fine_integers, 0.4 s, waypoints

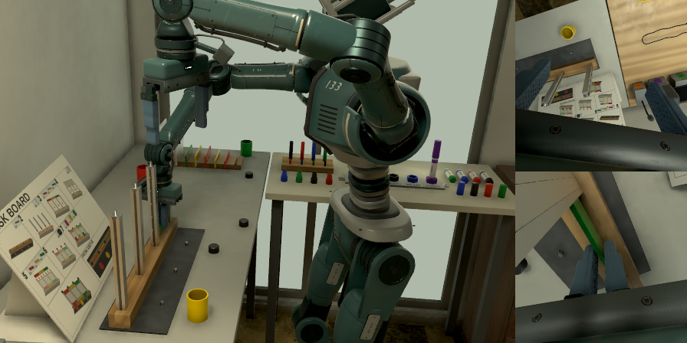R 526 -115 69, 0 0 -100, 87 -49 0, 10. L 496 354 489, 0 0 -100, 70 71 0, 110. Base. Camera 538 1233 763, -19 -91 -37, -98 19 3
52633,-11468,6920,-27130,-15809,8,964,49623,35445,48945,11962,29012,-35,11000,0,0,0

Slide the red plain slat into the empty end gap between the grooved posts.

52630,-11472,7566,-27147,-15786,9,2018,49623,35449,48945,11961,29013,-35,11000,-12,-1,-2
